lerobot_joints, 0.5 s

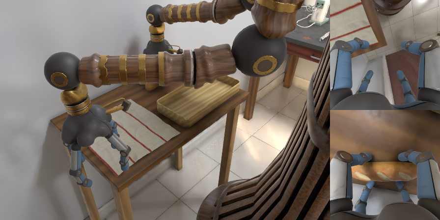R joints -38 12 52 71 -9 -79 -47, 582 -266 24, -1 0 -100, 81 59 0, 105, tips 0 -63 179, 62 0 178, 0 62 179, -62 0 179. L joints -67 9 90 91 -10 -98 -22, 498 344 109, -12 -2 -99, -99 -2 12, 121, tips 0 71 179, 70 0 179, 0 -70 179, -70 0 179. Torso joints 686. Base. Camera 124 756 679, 31 -73 -61, -93 -37 -4
{"right_j1.pos": -38.0, "right_j2.pos": 11.6, "right_j3.pos": 51.8, "right_j4.pos": 71.0, "right_j5.pos": -9.1, "right_j6.pos": -78.6, "right_j7.pos": -47.3, "right_grip.pos": 54, "right_thumb_x.pos": 0.0, "right_thumb_y.pos": -62.6, "right_thumb_z.pos": 178.8, "right_index_x.pos": 62.2, "right_index_y.pos": 0.0, "right_index_z.pos": 178.4, "right_middle_x.pos": 0.1, "right_middle_y.pos": 62.4, "right_middle_z.pos": 178.6, "right_ring_x.pos": -62.4, "right_ring_y.pos": 0.0, "right_ring_z.pos": 178.6, "left_j1.pos": -66.9, "left_j2.pos": 8.7, "left_j3.pos": 89.5, "left_j4.pos": 91.4, "left_j5.pos": -10.4, "left_j6.pos": -98.1, "left_j7.pos": -21.9, "left_grip.pos": 62, "left_thumb_x.pos": 0.0, "left_thumb_y.pos": 70.8, "left_thumb_z.pos": 179.2, "left_index_x.pos": 70.2, "left_index_y.pos": 0.0, "left_index_z.pos": 179.0, "left_middle_x.pos": 0.0, "left_middle_y.pos": -70.2, "left_middle_z.pos": 179.0, "left_ring_x.pos": -70.2, "left_ring_y.pos": 0.0, "left_ring_z.pos": 179.0, "t1.pos": 686.2, "forward.pos": 0.0, "left.pos": 0.0, "turn_left.pos": 0.0}

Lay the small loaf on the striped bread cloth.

{"right_j1.pos": -38.1, "right_j2.pos": 11.5, "right_j3.pos": 51.8, "right_j4.pos": 71.2, "right_j5.pos": -9.0, "right_j6.pos": -78.5, "right_j7.pos": -47.2, "right_grip.pos": 45, "right_thumb_x.pos": 0.0, "right_thumb_y.pos": -51.6, "right_thumb_z.pos": 178.8, "right_index_x.pos": 51.2, "right_index_y.pos": 0.0, "right_index_z.pos": 178.4, "right_middle_x.pos": 0.1, "right_middle_y.pos": 51.4, "right_middle_z.pos": 178.6, "right_ring_x.pos": -51.4, "right_ring_y.pos": 0.0, "right_ring_z.pos": 178.6, "left_j1.pos": -64.6, "left_j2.pos": 8.5, "left_j3.pos": 86.9, "left_j4.pos": 91.0, "left_j5.pos": -10.3, "left_j6.pos": -98.7, "left_j7.pos": -25.1, "left_grip.pos": 53, "left_thumb_x.pos": 0.0, "left_thumb_y.pos": 59.7, "left_thumb_z.pos": 179.2, "left_index_x.pos": 59.2, "left_index_y.pos": 0.0, "left_index_z.pos": 179.0, "left_middle_x.pos": 0.0, "left_middle_y.pos": -59.2, "left_middle_z.pos": 179.0, "left_ring_x.pos": -59.2, "left_ring_y.pos": 0.0, "left_ring_z.pos": 179.0, "t1.pos": 686.2, "forward.pos": 0.1, "left.pos": 0.0, "turn_left.pos": 0.0}
